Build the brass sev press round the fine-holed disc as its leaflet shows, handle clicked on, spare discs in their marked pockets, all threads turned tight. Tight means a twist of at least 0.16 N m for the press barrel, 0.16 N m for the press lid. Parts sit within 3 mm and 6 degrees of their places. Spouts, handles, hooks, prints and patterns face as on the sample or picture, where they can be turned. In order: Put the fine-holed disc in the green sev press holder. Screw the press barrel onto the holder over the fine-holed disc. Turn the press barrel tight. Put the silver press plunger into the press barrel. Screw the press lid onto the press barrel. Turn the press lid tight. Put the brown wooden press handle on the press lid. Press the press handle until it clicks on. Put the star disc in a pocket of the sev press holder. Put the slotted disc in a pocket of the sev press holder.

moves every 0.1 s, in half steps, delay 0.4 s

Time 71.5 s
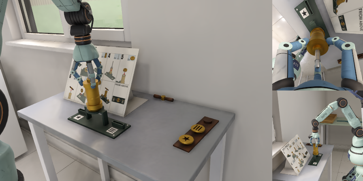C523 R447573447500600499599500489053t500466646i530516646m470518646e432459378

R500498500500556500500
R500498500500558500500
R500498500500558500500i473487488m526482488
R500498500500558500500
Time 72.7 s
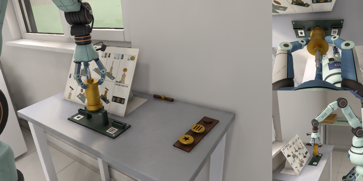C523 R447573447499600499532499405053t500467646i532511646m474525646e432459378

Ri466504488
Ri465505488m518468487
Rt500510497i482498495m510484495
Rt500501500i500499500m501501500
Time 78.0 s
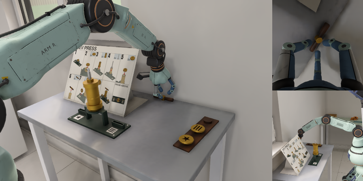C523 R520609489516593532558465573033t500475646i521512645m479512646e467508405

R498508500496500500500
R493504491496500502500
R492500483494500505500
R492500477492500505500
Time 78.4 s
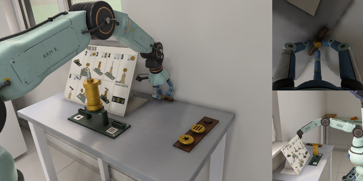C523 R519612491517594529559466574031t500476646i520512646m481511645e466513407

R493500473489500507500
R495498468485500510500m499500500
R495500468483500510500i500499500
R495500468483500510500i500498500
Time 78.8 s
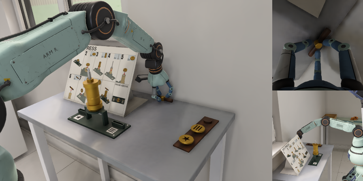C523 R518613489516595526559470575034t500475647i521513646m479513646e466513407

R497500468483500510500
R497500466483500510500
R497500468483500510500
R497502474485500510500i500497500
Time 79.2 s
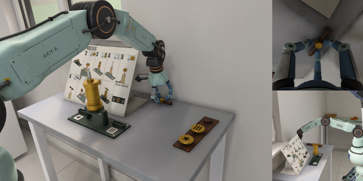C523 R516612482509598515561482577035t500475647i522514647m478513646e467512407

R500502482489500507500
Ri499498500
Ri499498500
hold
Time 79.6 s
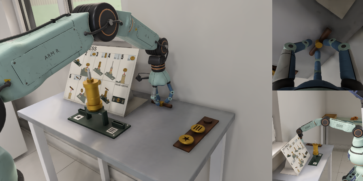C523 R515612475502600504562496579035t500475647i522513647m478513647e468514406

Ri498498500
R500504502t500497500i501500500m498501500
R503506506
R505508510i502501500m498501500
R505512510500502498500i503502500
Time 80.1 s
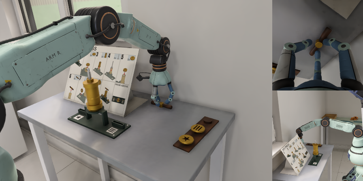C523 R515611473500600500562500579035t500475647i523512647m478513646e469516406

R505514508i502502500
R503514506i500501500
R502510504500500500500
hold
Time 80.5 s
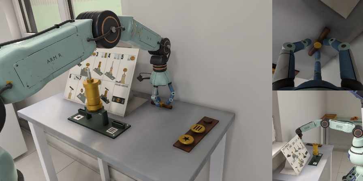C523 R516613474500600500562500579039t500472647i523512647m476514647e469519407

hold
hold
Rt500506500i496498500m504497500
hold
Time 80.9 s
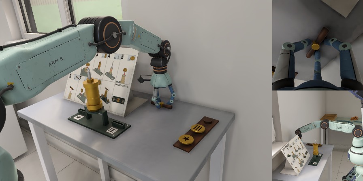C523 R517615475500600500563500578040t500472647i524514647m476514647e470523408

Rt500506500i496498500m504498500
Rt500506500i496498500m504498500
Rt500506500i496498500m504498500
Rt500501499i496497500m504497500
Rt500500499i495497500m505497500
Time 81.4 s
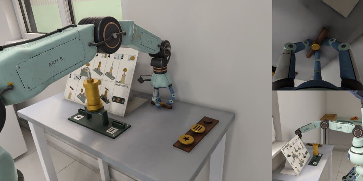C523 R517615475500600500563500578033t500476647i522512647m478512647e470523408

Ri495496500m505496500
Ri495496500m505496500
Ri495496499m505496499
Ri494496499m506496499
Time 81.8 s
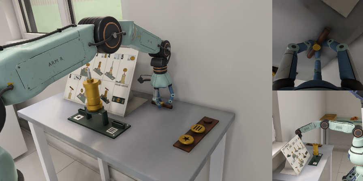C523 R517615475500600500562500578026t500480648i518511647m482511647e470523408

Ri494496499m506496499
Ri495496499m505496499
Ri498498499m502498499
Rt500508497i493495495m507495495
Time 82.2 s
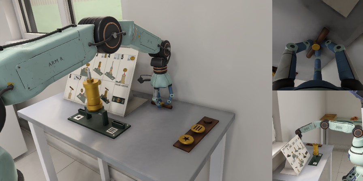C523 R517615475500600500562500578020t500477647i513508648m487508648e470523408

Rt500513495i487492492m513491492
Rt500516493i483489489m517489489
Rt500516493i485489490
Rm515490490
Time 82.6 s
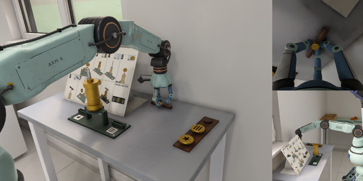C523 R517615475500600500562500578016t500476648i510507648m490507648e470523408

hold
R502492498m514489490
R508478495
R516460482
R526444463500496500500
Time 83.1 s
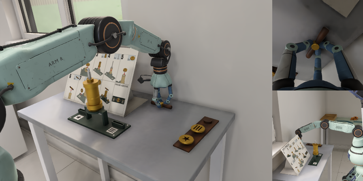C523 R517615475500600500563500578013t500477647i509506646m492506646e470523408

R519426450500492500500
R496412444498488500500
R472400445498488500500
R455398450498488500500
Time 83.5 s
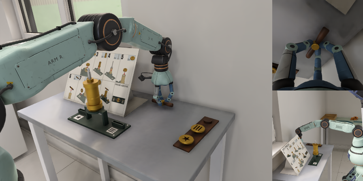C523 R518611474500600500562500578013t500477647i508506646m492506646e470519406

R442402464
R429408477
R418412486
R412416489498502502500i487488490m513488490
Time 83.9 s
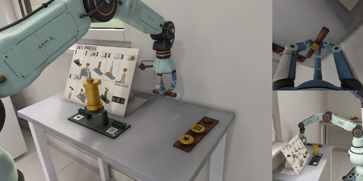C523 R518593462501600500556499583013t500477647i508506646m492506646e468497398

R409420493
R407422495498504502500
R403426494498506502500
R399434494498506502500
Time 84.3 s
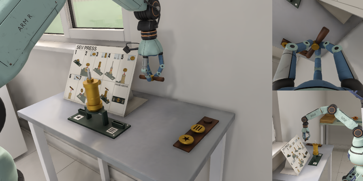C523 R504572456501600500554499584013t500477647i508506646m492506646e457477390

R395448491498504502500
R390466485498504502500
R392488481500506502500
R397506478
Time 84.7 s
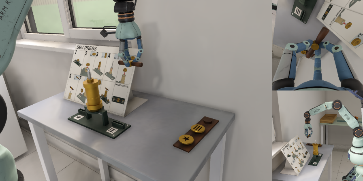C523 R484556455501600500556500583013t500477647i509506646m491506646e445465382

R420514480
R444512488498502502500
R469508493
hold
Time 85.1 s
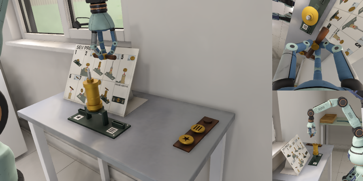C523 R461548452500600499559500581013t500477647i509506646m491506646e434457374

Ri488488491m512488491
hold
hold
R500510502
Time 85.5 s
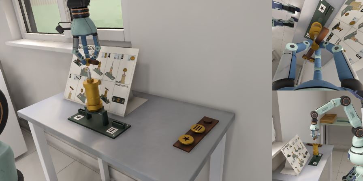C523 R448551449500600499560501580013t500477647i509506646m491506646e430455370

R498522502
R498524502
R500522500
R500520500
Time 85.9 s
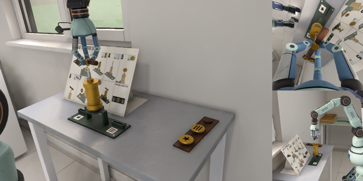C523 R448551448500600499560501580013t500477647i509505646m491505646e430455370

R500516500
R500510500
R500504500502500500500t500517492
hold
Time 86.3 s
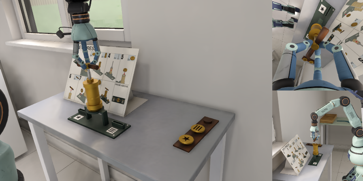C523 R448555449500600499560501580013t500477647i509505646m491505646e430456372

hold
Rt500513495i491491494m509491494
R498500498t500505498i497497498m503497498
R498500496t500499500i501500500m499500500
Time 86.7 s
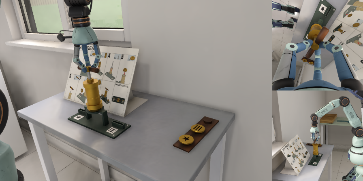C523 R448558449499600499560501580013t500477647i509505646m491505646e430456373

R498498496t500497500i503501500m497501500
R498488496t500495500i504502500m496502500
R498478498t500491499i514507499m486507499
R505474508t500496500i515508499m485508499
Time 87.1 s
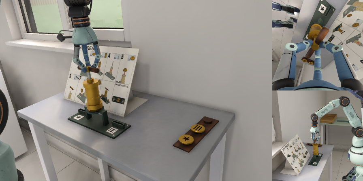C523 R448558449500600499560501580014t500476647i509506647m491506647e430456373

R514478517t500502500i510505500m490505500
R516490522t500505500i503501501m497501501
R516498520t500504500
R509502511m502499500
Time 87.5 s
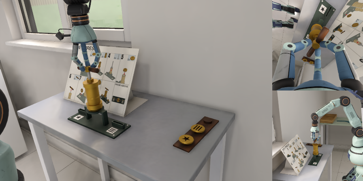C523 R447555448500600499560501580026t500471647i514509647m486509647e430455371

R502500504
hold
hold
R500508500
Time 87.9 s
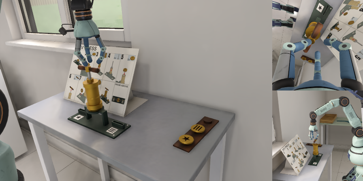C523 R450553452499600499560501580038t500473647i524513647m476513647e431456374

R500516500
R502520500
R502528502498500500500
R502534502
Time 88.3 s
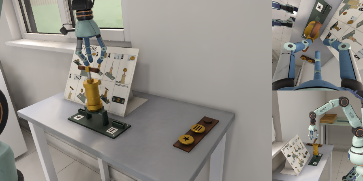C523 R451553453500600499560501580037t500474647i523513647m477513647e431457374

R502538504
R504538504t500496503
R505534506t500494505
R507522507
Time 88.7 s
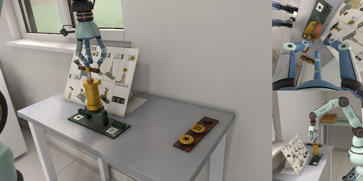C523 R450554452499600499560502580035t500476645i523513647m477513647e432457375

R505508506t500492506
R500498498t500493506
R493494489t500494504
R488500481
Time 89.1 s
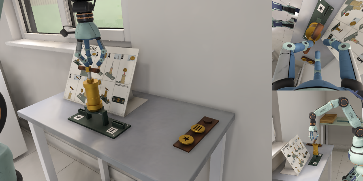C523 R450554452498600497560504580034t500478643i523513647m477513647e432458376

R486512481
R491520489t500503498
R496524496t500504497
R500516500
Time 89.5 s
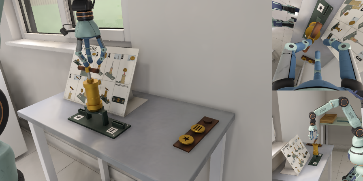C523 R450553451499600498560503580037t500473649i523513647m477513647e431457374

hold
hold
hold
hold
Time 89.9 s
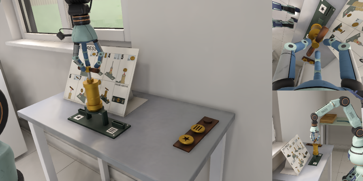C523 R448557449499600498560502580037t500473648i523513647m477513647e430456373

Rt500506500i495497500m505497500
hold
Rt500501500i495497500
Ri495497500m505497500
Ri495497500m505497500
Ri495497500m505497500
